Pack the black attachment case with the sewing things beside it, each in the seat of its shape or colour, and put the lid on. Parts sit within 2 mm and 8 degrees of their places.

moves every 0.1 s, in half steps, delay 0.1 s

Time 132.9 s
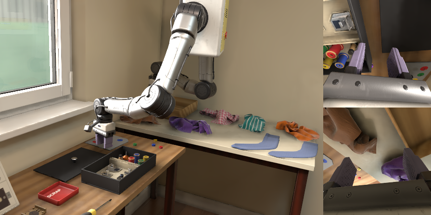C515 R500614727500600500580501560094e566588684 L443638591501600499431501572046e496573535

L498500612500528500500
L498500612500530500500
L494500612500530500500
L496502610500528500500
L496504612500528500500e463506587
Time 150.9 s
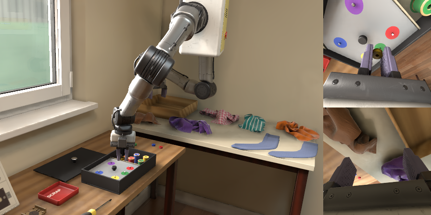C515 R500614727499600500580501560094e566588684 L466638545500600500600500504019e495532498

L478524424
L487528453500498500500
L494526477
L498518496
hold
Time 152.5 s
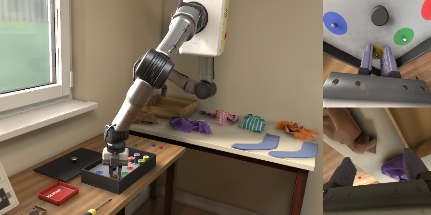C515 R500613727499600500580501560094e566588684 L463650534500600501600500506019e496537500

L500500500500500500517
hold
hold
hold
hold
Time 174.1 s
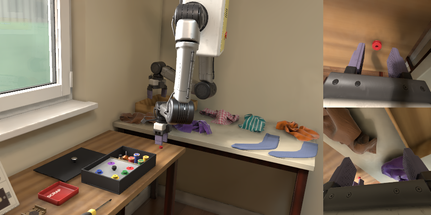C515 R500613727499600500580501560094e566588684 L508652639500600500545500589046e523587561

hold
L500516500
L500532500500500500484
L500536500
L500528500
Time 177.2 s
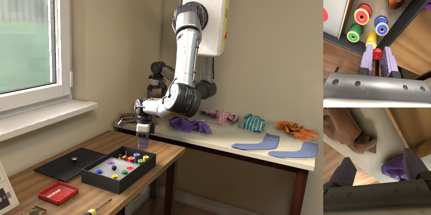C515 R500613727499600500580501560094e566588684 L485637580500600499507500600019e520560511

L461510401500482500500e484444453
L463516409500486502500
L471522430500490502500
L482528450
L490526475500498500500
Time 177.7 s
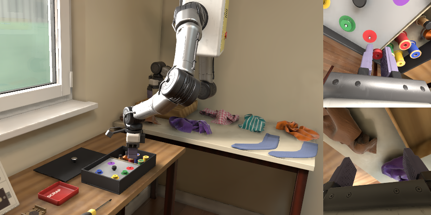C515 R500614727499600500580501560094e566588684 L476641558500600500494500600019e517550503

L497520492
hold
hold
L500500500
hold
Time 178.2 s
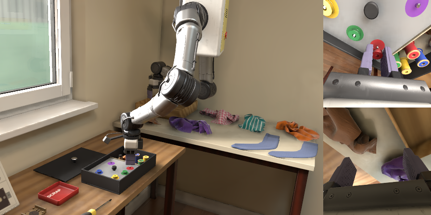C515 R500613727499600500580501560094e566588684 L475644556500600500494500600019e517551504

L500502500
L500510502
L500520502
L500522502
L500518500
L500514500
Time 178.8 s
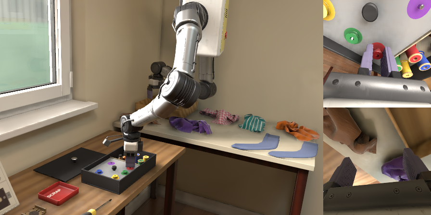C515 R500613727499600500580501560094e566588684 L475648556500600500494500600019e518554506

L500512498
L500508500
hold
hold
hold
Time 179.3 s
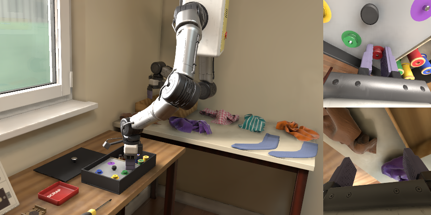C515 R500614727499600500580501560094e566588684 L475650556500600500494500600019e518555507

L500500500500500500517
hold
hold
hold
hold
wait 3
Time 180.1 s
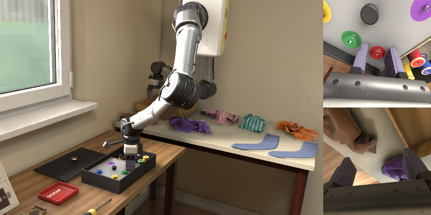C515 R500613727499600500580501560094e566588684 L475650556500600500494500600036e518555507

L500492500
L500478500
L500464500
L500456502
L499460514500498498510
L496472532500496498500
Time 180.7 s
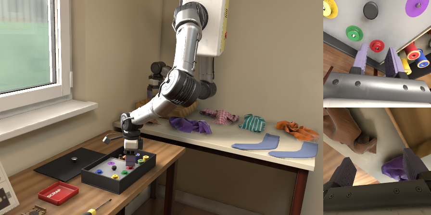C515 R500614727499600500580501560094e566588684 L475642557500600500494500600036e517550503

L492486550500488500500
L492494558500476500500
L492498558500468500500
L492500558500464500500
L492502558500462500500
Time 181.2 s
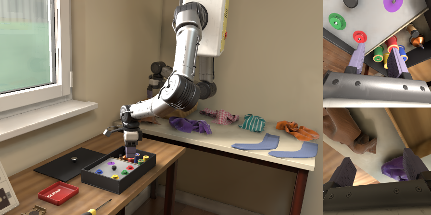C515 R500613727499600500580501560094e566588684 L473640569500600500476501597046e518560512

L494502558500462500500
L492500558500462502500
L492500558500462502500
L492500558500462500500
L492500558500462500500e506538555
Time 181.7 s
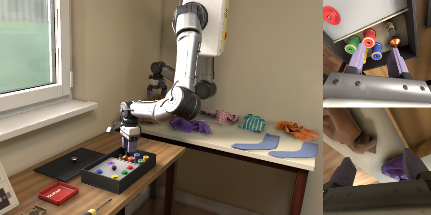C515 R500613727499600500580501560094e566588684 L472640584500600500445500584046e522572525

L492500558500462500500e504536556
L492500558500462500500
L494500558500462500500
L494500560500462500500
L492500560500464500500
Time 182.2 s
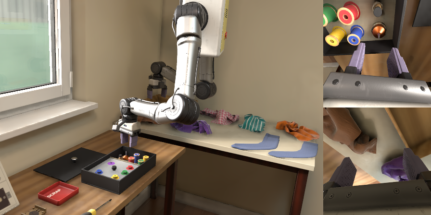C515 R500614727499600500580501560094e566588684 L470640599500600500420501560046e524581541

L492502560500470502500
L492512550500480502500
L495526536
L497542520
L499552508500500500500
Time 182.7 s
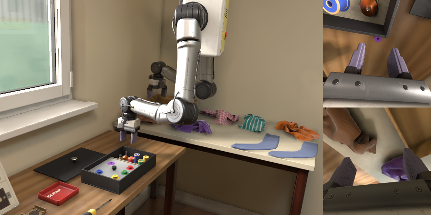C515 R500613727499600500580501560094e566588684 L468643611500600500410500544046e524586553

L502550502e493502510
L500536500
L498518498
hold
L500502500
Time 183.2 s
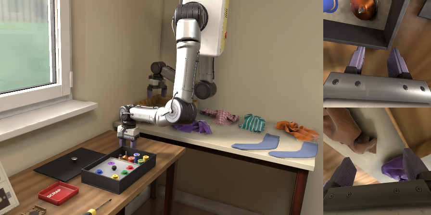C515 R500613727499600500580501560094e566588684 L468652611500600500410500544046e523586555

hold
L500500500
L500508500
L502524500
L500534500500500500484
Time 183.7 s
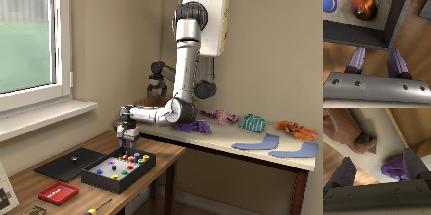C515 R500614727499600500580501560094e566588684 L468654611500600500410500544046e523586556

L500532500
L500522500
hold
hold
L500500500
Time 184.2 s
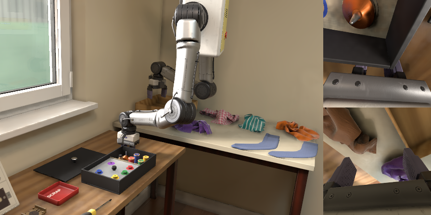C515 R500613727499600500580501560094e566588684 L468660611500600500410500544030e523586557

L500500500500500500470
hold
hold
hold
L500492500
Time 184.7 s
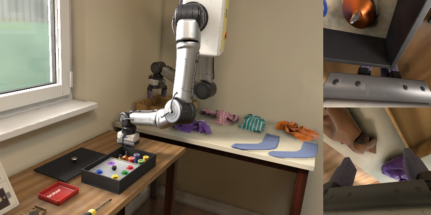C515 R500613727499600500580501560094e566588684 L468660611500600500410500544019e523586557

L500478500
L500456500
L500432500
L498422494e498494474
L495426486
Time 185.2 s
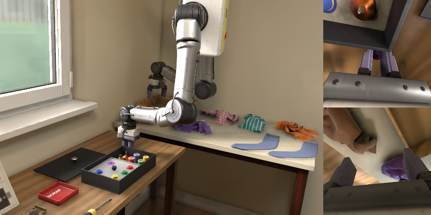C515 R500613727499600500580501560094e566588684 L468649612500600500410500544019e524586553

L489442465500504498500
L484462445500508498500
L478482422500512500500
L473494406498516500500
L470498397500518500500e482460420
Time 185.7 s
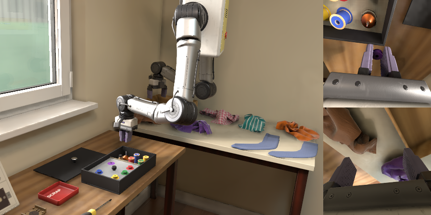C515 R500613727499600500580501560094e566588684 L464638599500600500413500550019e522581540

L468500393500520500500
L470504395500518500500
L471510400500518500500
L474516416500514500500
L479522436500510500500
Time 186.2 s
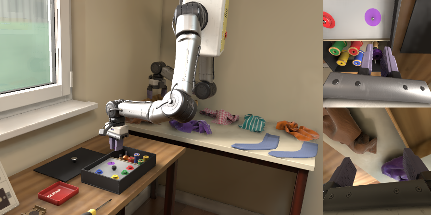C515 R500614727499600500580501560094e566588684 L456639573500600500423500563019e518571523

L489526461
L495524484
L500516496
hold
L500502500
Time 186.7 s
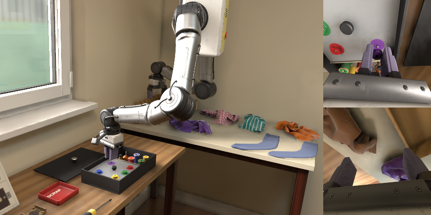C515 R500613727499600500580501560094e566588684 L454644566500600500425500566019e518570523

hold
hold
L500510500500502502500
L500520500
L500522500
L500518500498500500500
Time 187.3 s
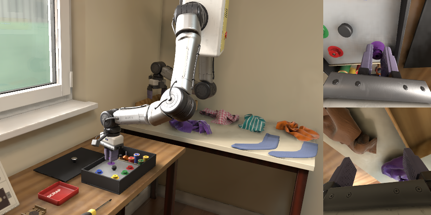C515 R500614727499600500580501560094e566588684 L454647566500600500425500566019e518571524

L500514500
L500512502
L500508502
hold
hold
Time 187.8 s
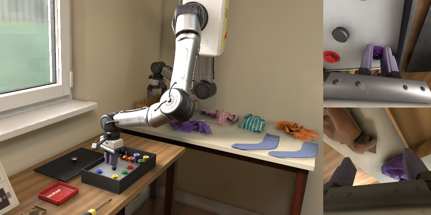C515 R500613727499600500580501560094e566588684 L454650566500600499425500566019e517572525

L500500500500500500513
hold
hold
hold
L500498500
L500486500
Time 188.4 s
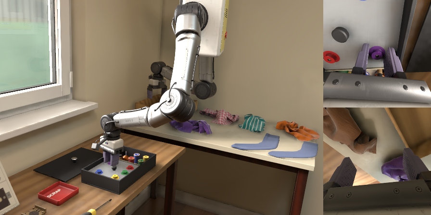C515 R500613727499600500580501560094e566588684 L454650566500600499425500566032e517572525

L500472500
L496462500502500500500
L492460501502500498520
L473466508500504498500
L455478515500508500500
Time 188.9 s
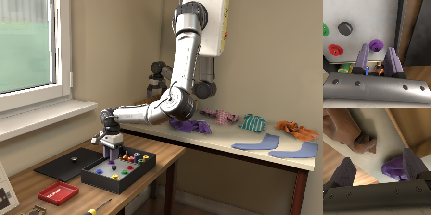C515 R500614727499600500580501560094e566588684 L453642566500600500425500566032e516570523

L436490519500516500500
L428496521500524500500
L418498524500530500500
L412500527500534500500
L408502529500536500500
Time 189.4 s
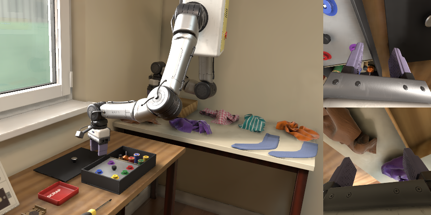C515 R500614727499600500580501560094e566588684 L435640571500600500439500579052e500571531

L408504527500536500500
L416512524500534500500
L428520521500530500500
L449530516500522500500
L467534512500516502500
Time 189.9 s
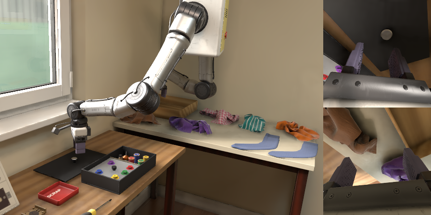C515 R500613727499600500580501560094e566588684 L414644578501600500465500594052e482570544

L484530505500508502500
L494522500
hold
L500504500
hold
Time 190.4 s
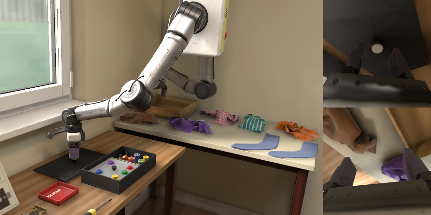C515 R500613727499600500580501560094e566588684 L411649579500600500470500595052e480571548

hold
L502516500
L504532502500500500484
L504538502
L502528500
L500516500
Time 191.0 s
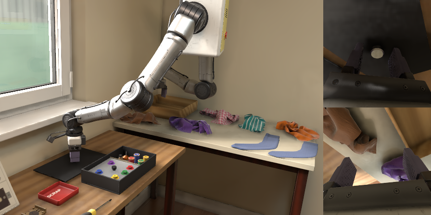C515 R500613727499600500580501560094e566588684 L412655579500600500470500595052e479572552

hold
L498500500
L498498500500500500464
hold
L500500500
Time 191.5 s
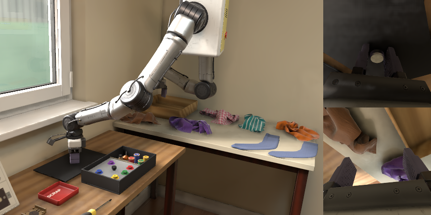C515 R500613727499600500580501560094e566588684 L412656579500600500470500595026e479572553

hold
L500498500
L500484500
L502466498e504492470
L506440496
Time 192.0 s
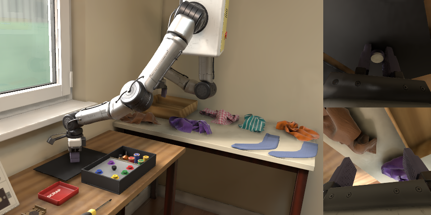C515 R500613727499600500580501560094e566588684 L412653579500600500470500595025e480571550

L517422493
L533418490
L547428485
L568444479
L582456474
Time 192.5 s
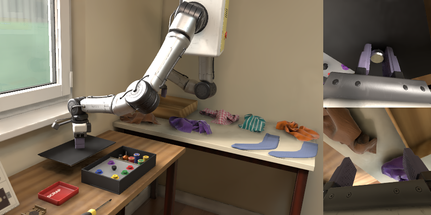C515 R500613727499600500580501560094e566588684 L421635576500600500470500595025e488568534

L597474469500498498500
L603486468
L609496468
L607500468
L605508468e564464443
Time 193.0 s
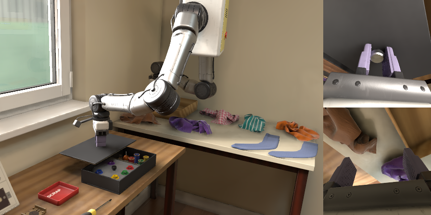C515 R500613727499600500580501560094e566588684 L447631568500600500469500595025e506562516

L599512469500498500500
L580520474
L557526482
L529526492
L510520497
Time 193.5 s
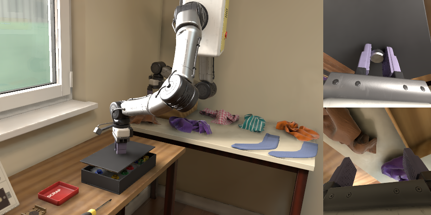C515 R500614727499600500580501560094e566588684 L465637562500600500468500595025e517557509

L500510500
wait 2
L500500500
hold
L500504502506500502500
L498506502510500505500
